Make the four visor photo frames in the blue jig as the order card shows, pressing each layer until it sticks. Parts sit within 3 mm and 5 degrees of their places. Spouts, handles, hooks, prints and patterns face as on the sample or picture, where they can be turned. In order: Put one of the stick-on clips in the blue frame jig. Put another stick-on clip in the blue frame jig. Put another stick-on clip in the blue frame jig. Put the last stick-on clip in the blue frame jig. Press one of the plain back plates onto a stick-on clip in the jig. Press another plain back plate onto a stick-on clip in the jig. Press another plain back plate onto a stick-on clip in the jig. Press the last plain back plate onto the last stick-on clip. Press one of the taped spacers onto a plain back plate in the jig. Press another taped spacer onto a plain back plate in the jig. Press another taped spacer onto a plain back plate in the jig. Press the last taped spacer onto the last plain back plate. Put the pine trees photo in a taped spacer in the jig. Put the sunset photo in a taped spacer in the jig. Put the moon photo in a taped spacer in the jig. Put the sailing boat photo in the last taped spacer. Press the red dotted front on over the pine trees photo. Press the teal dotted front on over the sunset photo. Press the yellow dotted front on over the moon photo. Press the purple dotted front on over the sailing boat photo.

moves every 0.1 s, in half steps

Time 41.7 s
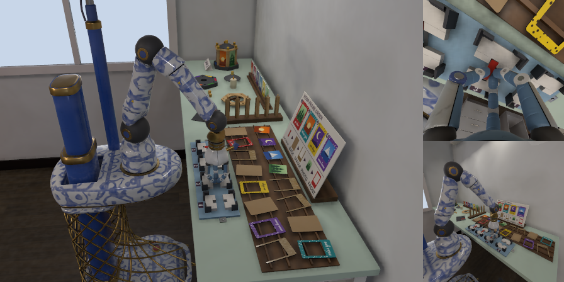C532 R503712531501600502512502401008t500484646i508505646m491505646e450594546

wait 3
Ri502501501
Rm498501501
hold
R502504500i502500501
hold
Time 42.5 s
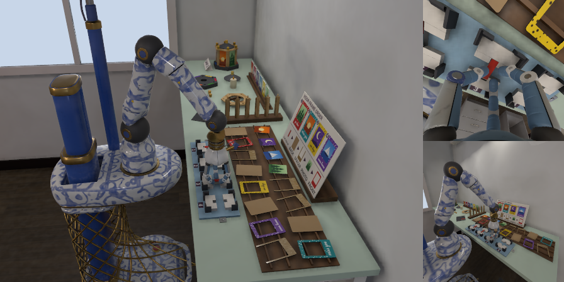C532 R503711531501600502512501401020t500482647i515509647m485509646e450594546

hold
R504506499i502500500
Rm498501501
hold
R504500499
R504492499
R503480505500496500500i499500500
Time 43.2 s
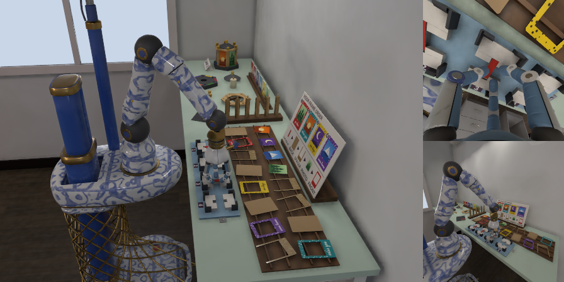C532 R503710532501600502512501401022t500482647i517509647m483510647e450594547

R501466516500490500500m501500500
R500464537500478500500t500497500i502502500m498501499
R497474562500462502500
R494488589500448502500
